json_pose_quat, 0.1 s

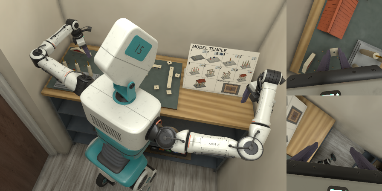R 442 -492 1119, 7 -6 -100, -64 -76 0, 128. L 384 582 969, 18 -11 -98, -56 -83 -1, 30. Base. Camera -369 -391 2030, 51 34 -79, 57 -82 2
{"right": {"position": [0.442, -0.492, 1.119], "rotation": [0.016, 0.938, -0.343, 0.045], "gripper": 0.128}, "left": {"position": [0.384, 0.582, 0.969], "rotation": [0.027, 0.951, -0.292, 0.101], "gripper": 0.030}, "base": [0.000, 0.000, 0.000]}

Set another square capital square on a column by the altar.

{"left": {"position": [0.339, 0.596, 1.020], "rotation": [0.017, 0.982, -0.157, 0.103], "gripper": 0.019}}
